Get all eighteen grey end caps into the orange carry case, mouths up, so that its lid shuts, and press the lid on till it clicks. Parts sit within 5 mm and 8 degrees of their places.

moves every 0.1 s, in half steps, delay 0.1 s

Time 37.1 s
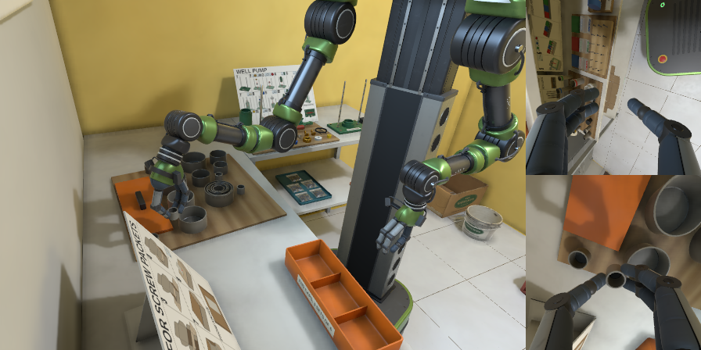C530 R442635428501600501556499583018t500483644i512518646m488519646e515602496 L602665434461589478577545544040t500529645i512472647m488472647e685597480

R437520441
R463528467
R488526488498498502500
hold
hold
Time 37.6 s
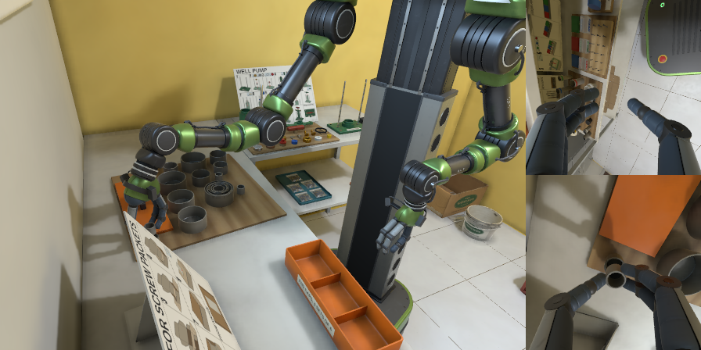C530 R434640420500600500556500583018t500483644i512518646m488519646e509595490 L602665434461589478577545544040t500529645i512472647m488472647e686597480

hold
hold
R500498500
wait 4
Rt500508498
R502498502
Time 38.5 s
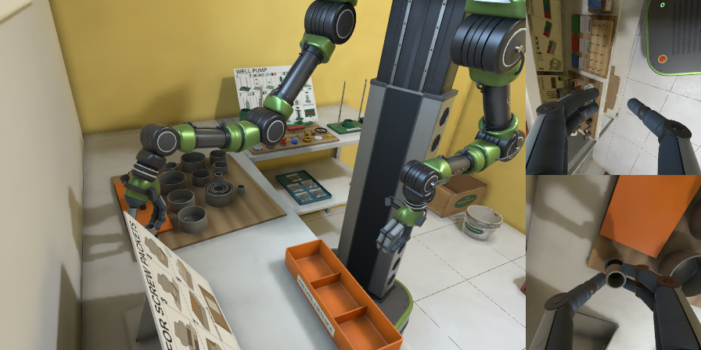C530 R434640420500600500556500583019t500483644i512518646m488519646e509596490 L602665434461589478577545544040t500529645i512472647m488472647e686597480

hold
hold
R500506502t500510497m500491497
R500516504t500511496i500491497m500490497
R500522504
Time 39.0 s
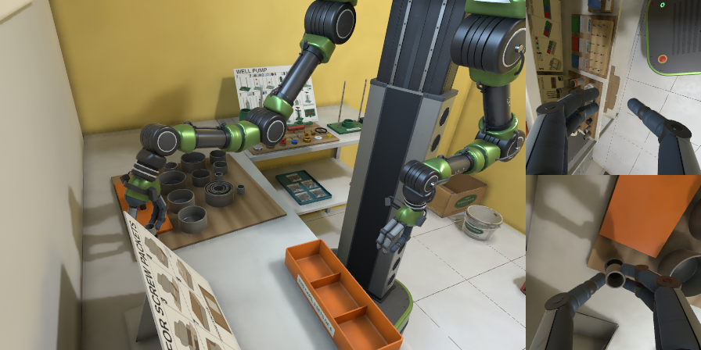C530 R434641420500600500556500583018t500483645i512518646m488518646e509596490 L602665434461589478577545544040t500529645i512472647m488472647e686597480

R500522502t500511496
R502518500
R502514500t500508498i500493498m500492498
R502508500t500503499i500498499m500497499
Rt500499500i500501500m500501500
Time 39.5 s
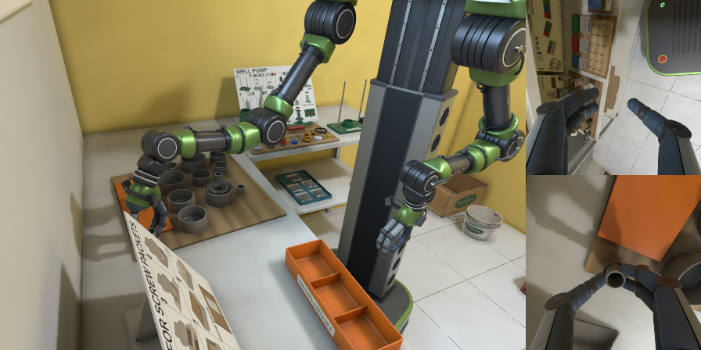C530 R434645420500600500556500583019t500482645i512518646m488518646e509596491 L602665434461589478577545544040t500529645i512472647m488472647e686597480

Rt500498500i500502500m500502500
Rt500497500i500503500m500503500
Rt500496500i500504500m500504500
Rt500491500i500509500m500509500
Rt500492500m500507500
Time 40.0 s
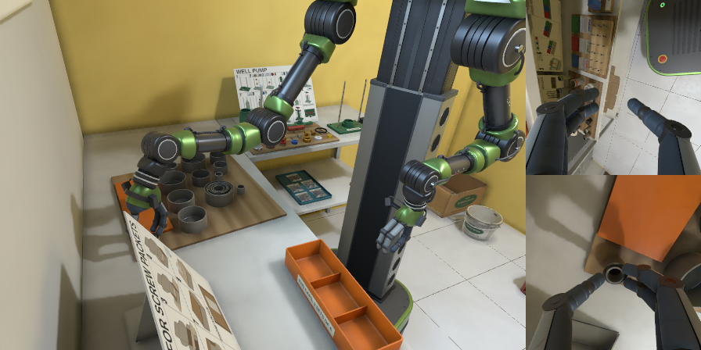C530 R434645420500600500556500583027t500478645i512522646m488523647e509596491 L602665434461589478577545544040t500529645i512472647m488472647e686597480

Rt500494500
Rt500497500m500502500
R502500502
R502510504
R504522504
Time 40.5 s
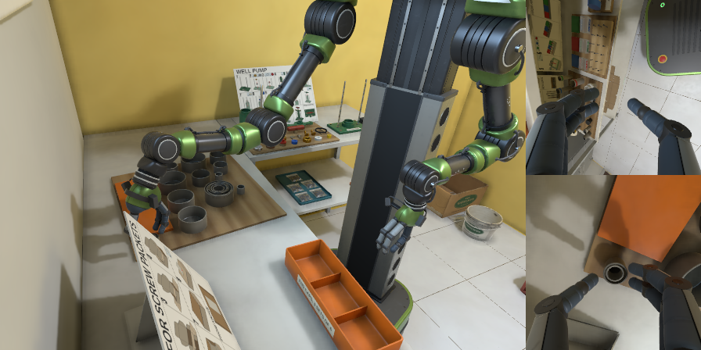C530 R434646420500600500556500583042t500470645i512529646m488529647e509596491 L602665434461589478577545544040t500529645i512472647m488472647e686597480

R504522504
R502514502t500504500i500496500m500496500
R502506502t500512500i500488500m500488500
Rm500488500
R502502502t500511500i500488500m500488500
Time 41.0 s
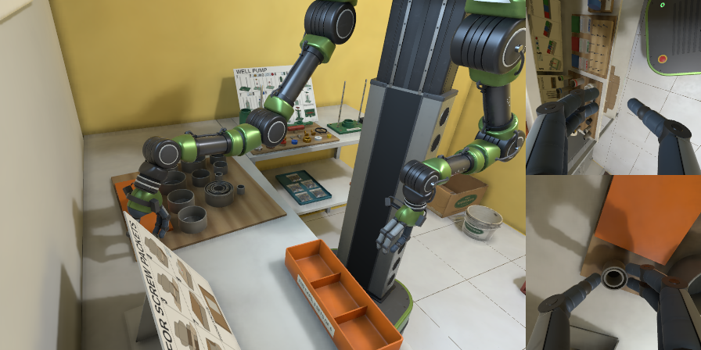C530 R434649421500600500556500583030t500476646i512523647m488523648e510597491 L602665434461589478577545544040t500529645i512472647m488472647e686597480

Rt500503499i500499499m500497499
Rt500509496i500495497m500494497
R500500502t500514494i500492496m500490495
R500486502i500491497
R502466502
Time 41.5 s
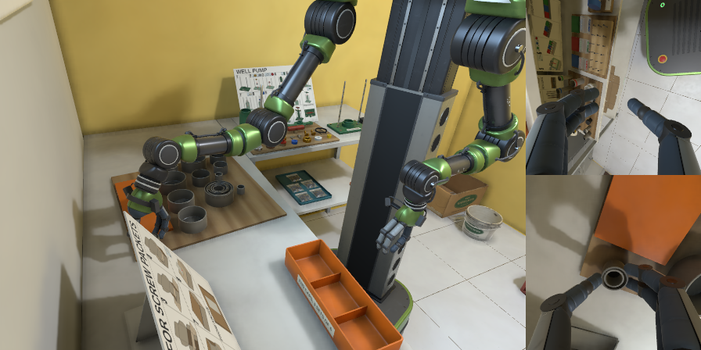C530 R434648421500600500556500583028t500477645i512523646m488523647e510597491 L602665434461589478577545544040t500529645i512472647m488472647e685597480

R502434506t500512496i500490497
R506410516m500489497
R519420550500502500500
R533448589
R544478621
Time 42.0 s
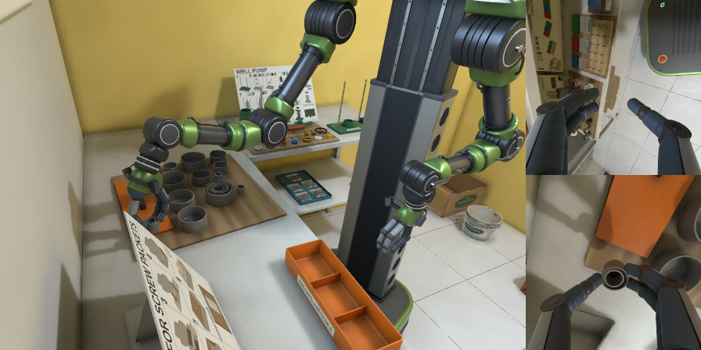C530 R436635427500600500556500583028t500477645i512523646m488523647e512600495 L602665434461589478577545544040t500529645i512472647m488472647e686597480

R548490633
R548496637
R550500635500502500500
R550500635
R550500635502502498500
